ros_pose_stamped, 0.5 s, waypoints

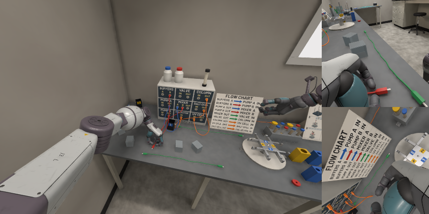R 668 -615 1142, 39 88 -27, 20 -36 -91, 7, tips 24 39 133, 26 78 136, 8 55 93. L 704 5 799, -39 15 -91, 32 95 2, 6, tips 24 -39 133, 26 -77 135, 9 -54 93. Base. Camera 150 -6 1537, 82 -6 -58, -7 -100 0
right_pose: {position: {x: 0.6685, y: -0.6147, z: 1.1421}, orientation: {x: -0.796, y: 0.029, z: -0.221, w: 0.563}}
right_gripper: {position: 0.0068}
right_thumb: {thumb_x: 0.0242, thumb_y: 0.0390, thumb_z: 0.1335}
right_index: {index_x: 0.0261, index_y: 0.0779, index_z: 0.1355}
right_middle: {middle_x: 0.0085, middle_y: 0.0545, middle_z: 0.0928}
left_pose: {position: {x: 0.7037, y: 0.0052, z: 0.7986}, orientation: {x: -0.156, y: -0.964, z: -0.043, w: 0.209}}
left_gripper: {position: 0.0056}
left_thumb: {thumb_x: 0.0245, thumb_y: -0.0394, thumb_z: 0.1327}
left_index: {index_x: 0.0264, index_y: -0.0767, index_z: 0.1349}
left_middle: {middle_x: 0.0089, middle_y: -0.0542, middle_z: 0.0929}
base: {forward: 0.0000, left: 0.0000, turn_left: 0.000}

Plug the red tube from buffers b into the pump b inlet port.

right_pose: {position: {x: 0.6692, y: -0.6149, z: 1.1421}, orientation: {x: -0.796, y: 0.028, z: -0.222, w: 0.562}}
right_thumb: {thumb_x: 0.0239, thumb_y: 0.0384, thumb_z: 0.1334}
right_index: {index_x: 0.0258, index_y: 0.0782, index_z: 0.1357}
right_middle: {middle_x: 0.0083, middle_y: 0.0539, middle_z: 0.0933}
left_pose: {position: {x: 0.7034, y: 0.0054, z: 0.7963}, orientation: {x: -0.156, y: -0.964, z: -0.045, w: 0.210}}
left_gripper: {position: 0.0000}
left_thumb: {thumb_x: 0.0245, thumb_y: -0.0448, thumb_z: 0.1330}
left_index: {index_x: 0.0274, index_y: -0.0696, index_z: 0.1357}
left_middle: {middle_x: 0.0089, middle_y: -0.0543, middle_z: 0.0925}
base: {forward: 0.0004, left: -0.0001, turn_left: 0.000}
